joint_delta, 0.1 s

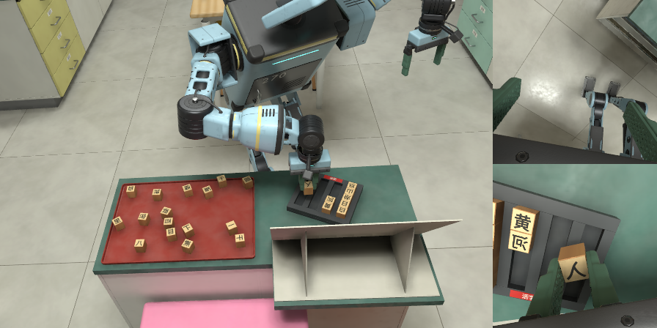R joints 130 33 -100 96 -84 84 82, 539 -151 91, -1 -1 -100, -34 -94 1, 25. L joints 16 129 33 117 128 -83 42, 413 312 281, 0 0 -100, 0 -100 0, 110. Torso joints 311. Base. Camera 1286 -592 1056, -67 23 -71, 40 91 -8

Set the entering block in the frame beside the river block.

R493421505433504497692475 L501500500500500500500500 B500500500
